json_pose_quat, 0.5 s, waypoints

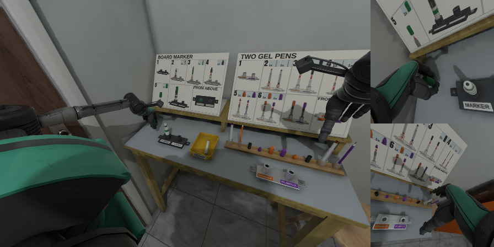R 595 33 228, 0 0 -100, 100 0 0, 96, tips 15 -12 123, 21 106 124, 4 106 125, -13 107 122, -28 104 102. L 405 655 59, 1 0 -100, -72 -69 0, 12, tips 15 -32 124, 24 -59 125, 6 -59 126, -10 -40 61, -21 -40 55. Base. Camera 128 65 493, 53 62 -58, 71 -70 -10
{"right": {"position": [0.595, 0.033, 0.228], "rotation": [0.000, 0.707, 0.707, 0.000], "gripper": 0.096, "thumb": [0.015, -0.012, 0.123], "index": [0.021, 0.106, 0.124], "middle": [0.004, 0.106, 0.125], "ring": [-0.013, 0.107, 0.122], "little": [-0.028, 0.104, 0.102]}, "left": {"position": [0.405, 0.655, 0.059], "rotation": [0.001, -0.920, 0.392, -0.003], "gripper": 0.012, "thumb": [0.015, -0.032, 0.124], "index": [0.024, -0.059, 0.125], "middle": [0.006, -0.059, 0.126], "ring": [-0.010, -0.040, 0.061], "little": [-0.021, -0.040, 0.055]}, "base": [0.000, 0.000, 0.000]}

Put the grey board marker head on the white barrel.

{"right": {"position": [0.595, 0.032, 0.227]}, "left": {"position": [0.410, 0.628, 0.137], "rotation": [-0.001, -1.000, 0.014, -0.004], "gripper": 0.000, "thumb": [0.017, -0.048, 0.120], "index": [0.022, -0.051, 0.122], "middle": [0.006, -0.052, 0.123], "ring": [-0.010, -0.041, 0.057], "little": [-0.021, -0.042, 0.051]}, "base": [-0.001, 0.000, 0.000]}
